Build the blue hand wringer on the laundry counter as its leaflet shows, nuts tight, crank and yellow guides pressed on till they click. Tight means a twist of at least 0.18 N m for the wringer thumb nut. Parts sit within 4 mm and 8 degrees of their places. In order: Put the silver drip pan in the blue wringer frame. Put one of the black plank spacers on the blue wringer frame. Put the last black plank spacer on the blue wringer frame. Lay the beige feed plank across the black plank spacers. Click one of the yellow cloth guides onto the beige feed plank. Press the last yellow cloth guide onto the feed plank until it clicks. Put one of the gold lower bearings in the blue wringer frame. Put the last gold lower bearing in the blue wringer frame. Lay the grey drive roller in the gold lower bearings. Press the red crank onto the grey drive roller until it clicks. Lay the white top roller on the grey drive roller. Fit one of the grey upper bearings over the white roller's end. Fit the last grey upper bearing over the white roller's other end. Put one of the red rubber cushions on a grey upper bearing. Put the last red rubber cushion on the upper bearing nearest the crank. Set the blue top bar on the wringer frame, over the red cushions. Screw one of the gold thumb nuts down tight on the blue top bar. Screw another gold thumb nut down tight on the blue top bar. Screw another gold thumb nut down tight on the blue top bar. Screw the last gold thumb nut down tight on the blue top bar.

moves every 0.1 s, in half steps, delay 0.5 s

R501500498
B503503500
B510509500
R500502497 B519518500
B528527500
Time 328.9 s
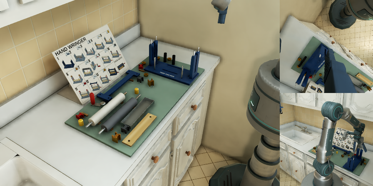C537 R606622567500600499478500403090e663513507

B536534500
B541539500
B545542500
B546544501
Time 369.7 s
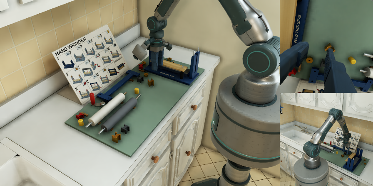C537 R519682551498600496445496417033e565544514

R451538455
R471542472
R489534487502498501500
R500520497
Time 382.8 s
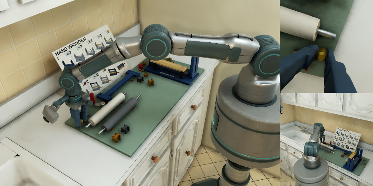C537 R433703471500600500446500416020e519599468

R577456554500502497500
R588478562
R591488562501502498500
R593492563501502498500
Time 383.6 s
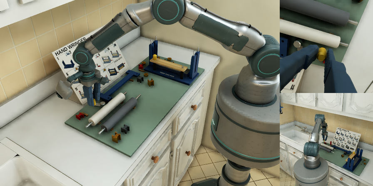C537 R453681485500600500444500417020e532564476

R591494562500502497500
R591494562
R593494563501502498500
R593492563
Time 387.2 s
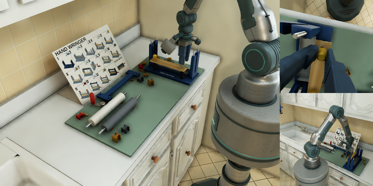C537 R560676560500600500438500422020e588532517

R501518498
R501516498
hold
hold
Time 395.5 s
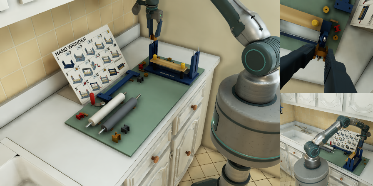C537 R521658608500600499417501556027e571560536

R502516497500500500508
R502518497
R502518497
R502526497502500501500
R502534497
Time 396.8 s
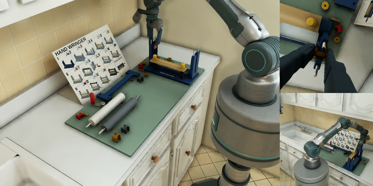C537 R521671608500600500417500556027e569564538

R502538497
R502540497
R502534497
R502524497
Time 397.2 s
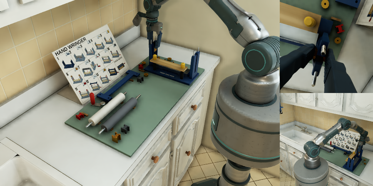C537 R521676608500600500417500556027e569567539

R502512497
hold
hold
R502500497500500500510
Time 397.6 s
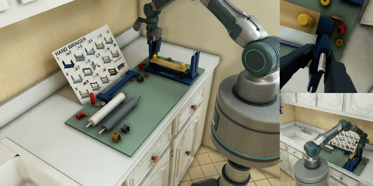C537 R521684608500600500417500556027e567571541

R502500497500500500507
hold
hold
R501494498
R500472500
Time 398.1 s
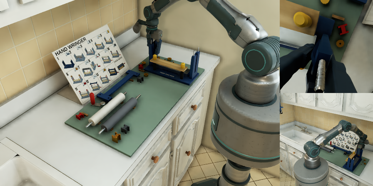C537 R521686608500600500417500556027e567572541

R500444500
R498414499
R500400497500498500503
R499394494500492500500
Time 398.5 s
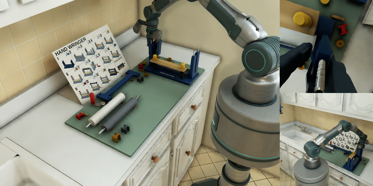C537 R521686608500600500417500556034e567572541

R499402484500486500500
R490426456500480500500
R480458426498476499500
R474488407498474499500
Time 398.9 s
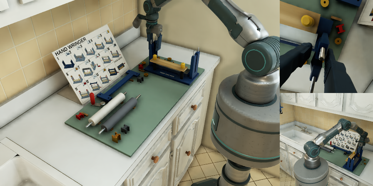C537 R520672608499600500417500556034e569564538

R473508401500474500500
R474518397500474500500
R474522397498474499500
R474522397498474499500
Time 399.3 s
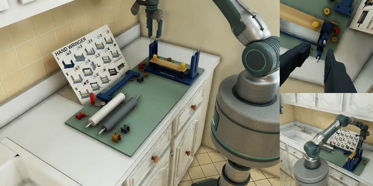C537 R520655604499600500412499547037e571555532

R472522396499474502500
R473520394499474502500
R475522395498474499500
R474522397498474499500
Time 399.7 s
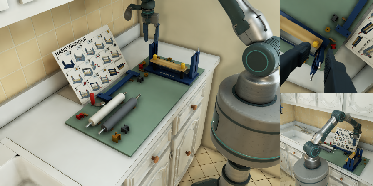C537 R513656581500600500404500527037e569545519

R472522396499474502500
R472522396499474502500
R474522397500472500500
R474522397498472499500
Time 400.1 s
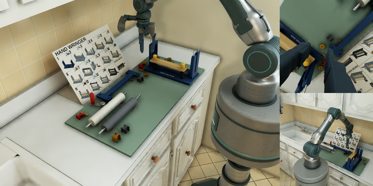C537 R507660559500600500400500508037e565540509

R474522397497474500500
R474522397499474502500
R474522397499474502500
R472522396499474502500
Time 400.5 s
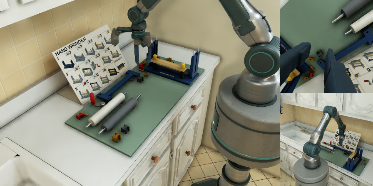C537 R501665537500600500401500488037e561538499

R473524398498474499500
R474524397498474499500
R473522398499474502500
R473522398499472502500
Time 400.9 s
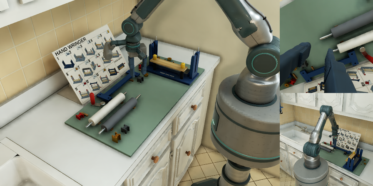C537 R495669518500600500405500470037e557538491

R473522398499472502500
R474522397497474500500
R474522397497474500500
R473524398499474502500
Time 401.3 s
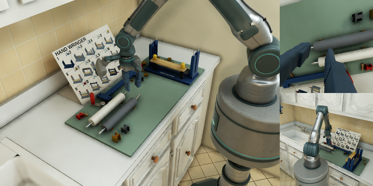C537 R489675493501600500413501450037e550541478

R473522401499474502500
R475522408499476502500
R479524420499478502500
R487528446499484502500
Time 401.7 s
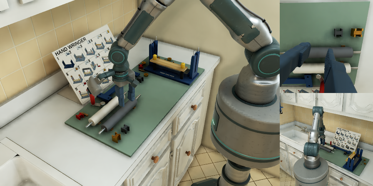C537 R482680471501600500425501433037e545545467

R494528474497488500500
R499518492
hold
hold
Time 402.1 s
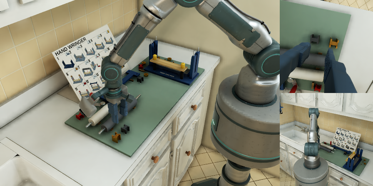C537 R477685450500600501439501421037e540551455

R503500502
hold
hold
R503500502
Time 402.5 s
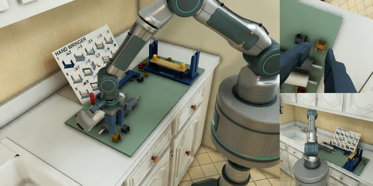C537 R475689445500600500445500416037e538555453

R502500504
R502500504
hold
hold
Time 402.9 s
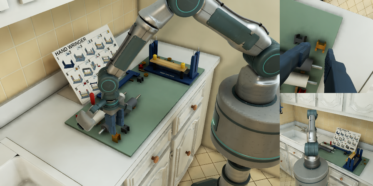C537 R475689445500600500445500416037e538554454

hold
R503518500
R503534500503498500500
R503544500
R502544501
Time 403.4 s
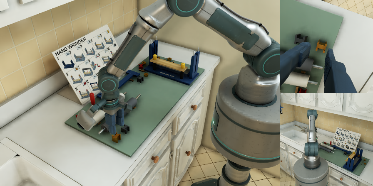C537 R475689445500600499445500416037e538554454

R503534502
R503522502
R503510502
hold
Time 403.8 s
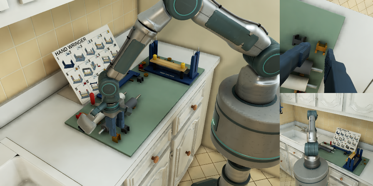C537 R475695445501600501446501416037e535558453

hold
R502500501500500500478
hold
hold
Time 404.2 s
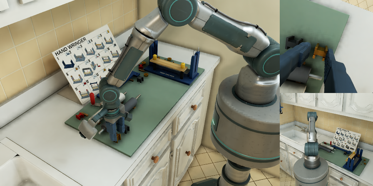C537 R475701445500600501446501416037e533562453

R503500500
hold
hold
R505476504
R510454510500498500500
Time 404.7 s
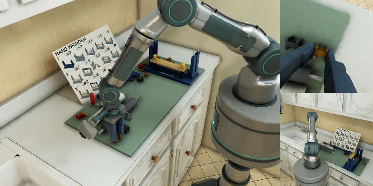C537 R475700446501600501446501416027e533562453

R528450530500490500500
R547462551500482500500
R561466569500476500500
R569468575500474500500
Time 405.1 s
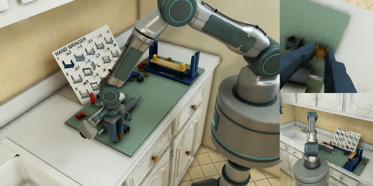C537 R476699446501600501446501416027e534560453

R572468577500474497500
R571468576501474498500
R570468578501472498500
R570468578501472498500
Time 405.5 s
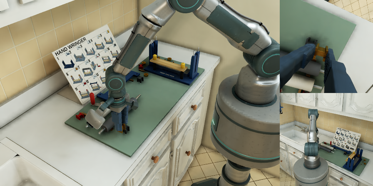C537 R484690455499600500456500410027e541550459

R570468578501474498500
R571468576501474498500
R572468577501472498500
R571468579501472498500
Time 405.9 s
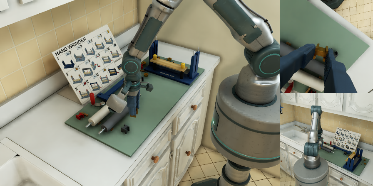C537 R497684470499600500473500404027e548541467

R570468578501474498500
R570468578502474497500
R570468578504474498500
R570468578503474500500
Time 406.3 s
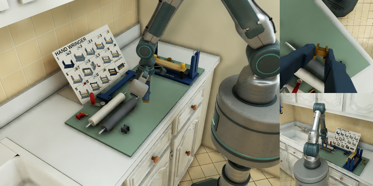C537 R512677486499600499493499400027e559533476

R571468576501472498500
R570468578501472498500
R570468578502474497500
R570468578502474497500
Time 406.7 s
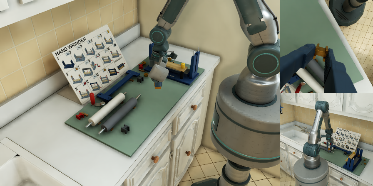C537 R528669505499600499516499401027e575525485

R570468578501472498500
R570468578503472500500
R570468578503474500500
R570468578502474497500
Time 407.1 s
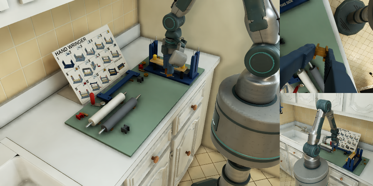C537 R543662522499600499536499407027e587521489

R571468579502474497500
R571468579502474497500
R571474579503472500500
R570486578501472498500
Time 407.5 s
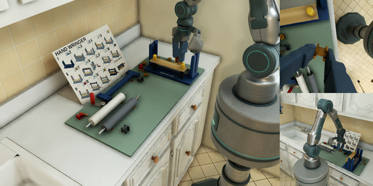C537 R557655538498600499555500416027e597518492

R559516568501474498500
R547544554502478497500
R528552533504482498500
R511542513503488500500
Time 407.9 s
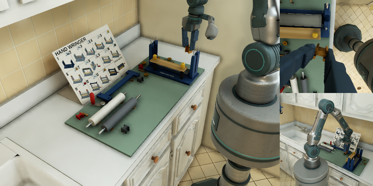C537 R572649555499600499571500429027e604518496

R502522501
R501508498
hold
hold
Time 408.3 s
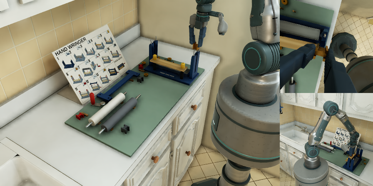C537 R582656566499600499582500442027e605522506

hold
hold
R500500497
R499500494
hold
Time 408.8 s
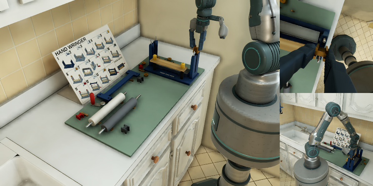C537 R583659567500600499583500444027e604523508

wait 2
R501508498500498500500
R501516498501498498508
R501518498
R501518498
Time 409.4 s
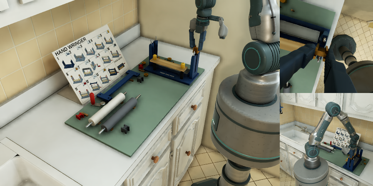C537 R582659566500600499583500444027e604523508

R501526498
R501534498
R501536498
R501534498
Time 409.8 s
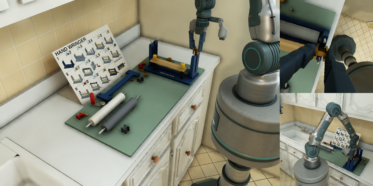C537 R582661566500600500583499445027e603524510

R500528497
R500522497
R501518498
R501518498
